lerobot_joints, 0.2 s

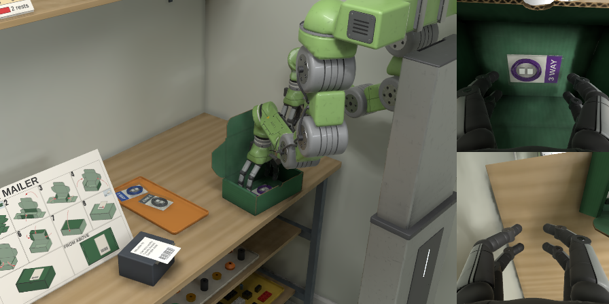R joints 12 -2 51 55 48 -131 -54, 521 -290 136, 0 0 -100, -1 100 0, 34, tips 19 -25 147, 18 25 147, -18 24 146, -18 -24 146. L joints -32 -8 46 52 31 -105 -26, 453 -25 40, 7 0 -100, 1 100 0, 112, tips 18 64 146, 18 -64 147, -18 -64 147, -18 64 147. Torso joints 796. Base. Camera -681 1326 1091, 61 -64 -47, -72 -70 3
{"right_j1.pos": 11.8, "right_j2.pos": -2.3, "right_j3.pos": 51.3, "right_j4.pos": 55.0, "right_j5.pos": 47.7, "right_j6.pos": -131.1, "right_j7.pos": -54.4, "right_grip.pos": 27, "right_thumb_x.pos": 18.8, "right_thumb_y.pos": -24.9, "right_thumb_z.pos": 146.6, "right_index_x.pos": 18.4, "right_index_y.pos": 24.8, "right_index_z.pos": 147.0, "right_middle_x.pos": -18.4, "right_middle_y.pos": 24.4, "right_middle_z.pos": 146.5, "right_ring_x.pos": -18.4, "right_ring_y.pos": -24.2, "right_ring_z.pos": 146.4, "left_j1.pos": -32.0, "left_j2.pos": -7.6, "left_j3.pos": 46.1, "left_j4.pos": 51.8, "left_j5.pos": 31.0, "left_j6.pos": -104.8, "left_j7.pos": -25.7, "left_grip.pos": 89, "left_thumb_x.pos": 18.1, "left_thumb_y.pos": 64.2, "left_thumb_z.pos": 146.3, "left_index_x.pos": 18.4, "left_index_y.pos": -64.0, "left_index_z.pos": 146.5, "left_middle_x.pos": -18.4, "left_middle_y.pos": -63.8, "left_middle_z.pos": 146.6, "left_ring_x.pos": -18.4, "left_ring_y.pos": 63.9, "left_ring_z.pos": 146.7, "t1.pos": 795.8, "forward.pos": 0.0, "left.pos": 0.0, "turn_left.pos": 0.0}

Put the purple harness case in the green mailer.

{"right_j1.pos": 11.8, "right_j2.pos": -2.4, "right_j3.pos": 51.3, "right_j4.pos": 55.0, "right_j5.pos": 47.8, "right_j6.pos": -131.1, "right_j7.pos": -54.3, "right_grip.pos": 27, "right_thumb_x.pos": 18.9, "right_thumb_y.pos": -24.9, "right_thumb_z.pos": 146.6, "right_index_x.pos": 18.4, "right_index_y.pos": 24.5, "right_index_z.pos": 146.9, "right_middle_x.pos": -18.4, "right_middle_y.pos": 24.5, "right_middle_z.pos": 146.4, "right_ring_x.pos": -18.4, "right_ring_y.pos": -24.2, "right_ring_z.pos": 146.4, "left_j1.pos": -30.6, "left_j2.pos": -12.5, "left_j3.pos": 54.5, "left_j4.pos": 54.7, "left_j5.pos": 36.8, "left_j6.pos": -115.3, "left_j7.pos": -21.9, "left_grip.pos": 90, "left_thumb_x.pos": 18.1, "left_thumb_y.pos": 64.3, "left_thumb_z.pos": 146.2, "left_index_x.pos": 18.4, "left_index_y.pos": -64.0, "left_index_z.pos": 146.5, "left_middle_x.pos": -18.4, "left_middle_y.pos": -64.2, "left_middle_z.pos": 146.5, "left_ring_x.pos": -18.4, "left_ring_y.pos": 63.6, "left_ring_z.pos": 146.6, "t1.pos": 795.9, "forward.pos": 0.0, "left.pos": 0.0, "turn_left.pos": 0.0}
